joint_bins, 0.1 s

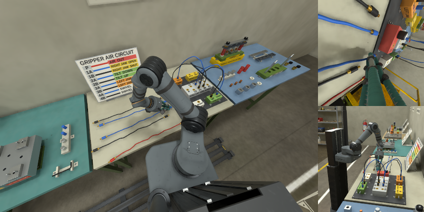R joints 23 -77 40 124 -59 66 0, 439 -14 39, 17 -69 -71, 91 -17 39, 12. Torso joints 736. Base. Head -13 55. Camera 11 154 709, 56 -13 -82, -22 -98 0

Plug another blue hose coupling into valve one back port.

137 131 110 135 134 126 123 0 128 128 128 128 128 128
